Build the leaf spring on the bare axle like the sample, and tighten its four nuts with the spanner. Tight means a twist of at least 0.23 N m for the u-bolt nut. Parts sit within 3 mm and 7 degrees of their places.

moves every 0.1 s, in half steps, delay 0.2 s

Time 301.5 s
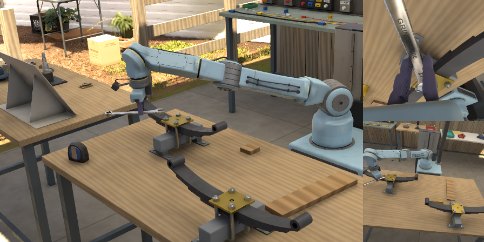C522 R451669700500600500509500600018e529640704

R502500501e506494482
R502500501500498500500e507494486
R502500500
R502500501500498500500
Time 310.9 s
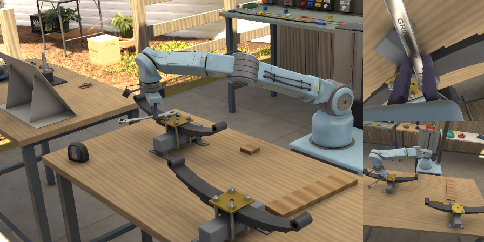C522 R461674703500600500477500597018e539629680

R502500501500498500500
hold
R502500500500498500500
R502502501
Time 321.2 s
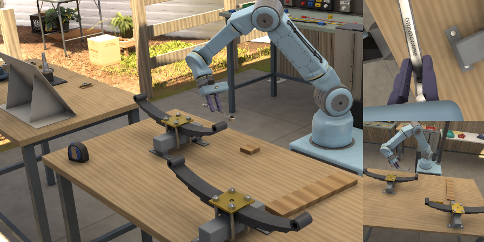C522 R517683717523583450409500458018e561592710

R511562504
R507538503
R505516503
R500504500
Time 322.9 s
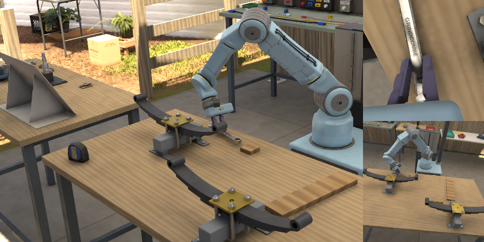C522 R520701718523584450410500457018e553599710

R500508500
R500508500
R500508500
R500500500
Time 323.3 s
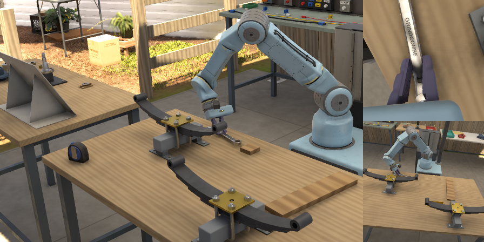C522 R520703718523584450409500458018e552600710

hold
hold
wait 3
R500500500500500500511
hold
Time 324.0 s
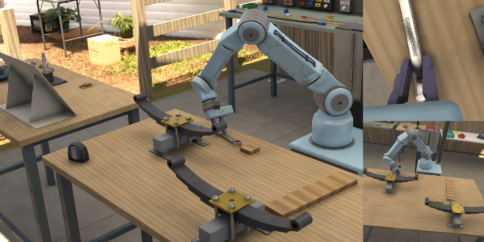C522 R520703718523584450410500457018e552600710

hold
hold
hold
R498486499
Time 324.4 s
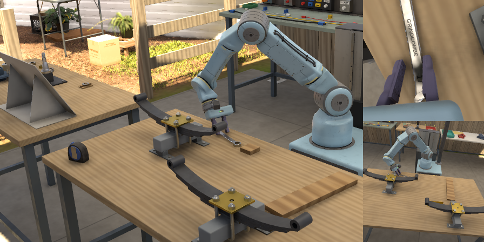C522 R520703718523584451410500457029e552600710

R495468497
R495444497
R498424499
R500412500
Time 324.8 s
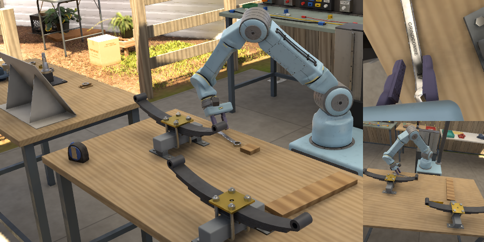C522 R519694718523584450409500457029e556597709

R500410500
R500422500
R500430500
R500450500
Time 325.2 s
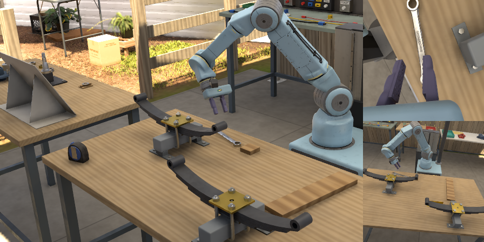C522 R519677718523584451409500457029e566588710

R500466500
R500484500
R500494500
hold
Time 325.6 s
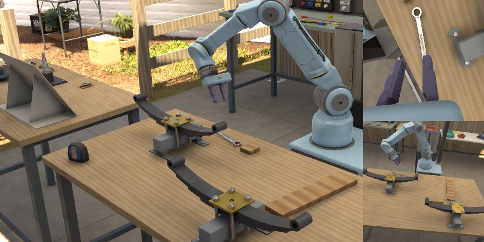C522 R519669718523584450410500457029e570585711

hold
hold
hold
hold
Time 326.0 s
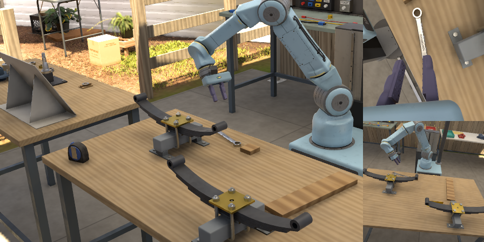C522 R519669718523584450410500457029e570585711

hold
hold
hold
hold
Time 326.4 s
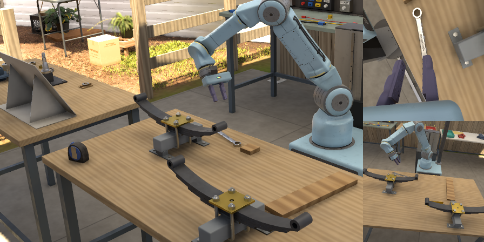C522 R519669718523584450410500457029e570585711

done
